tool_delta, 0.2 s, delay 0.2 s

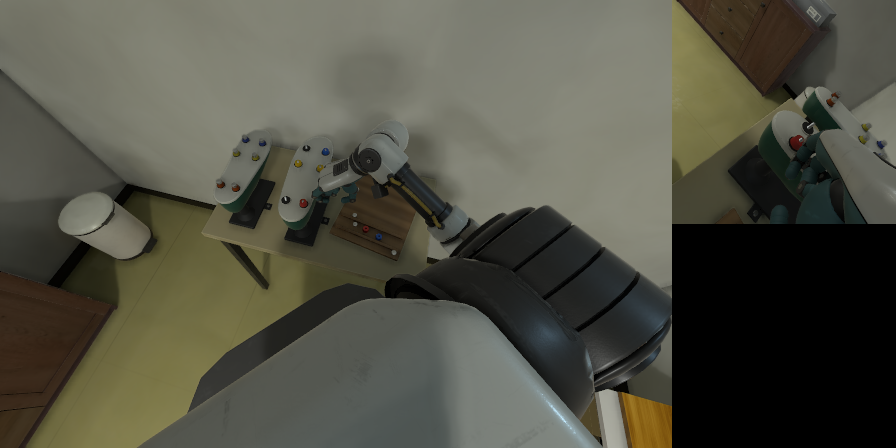R -3 590 387, 0 100 0, -100 0 0, 16, tips 17 25 107, 17 69 107, 6 43 74, -10 41 66, -21 39 59. Base. Head -33 61. Camera 785, 0 88 48, 100 0 0

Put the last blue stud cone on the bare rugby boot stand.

R506428575500500512501t500500500i500500500m500500499r500500500l500500500 B500500500
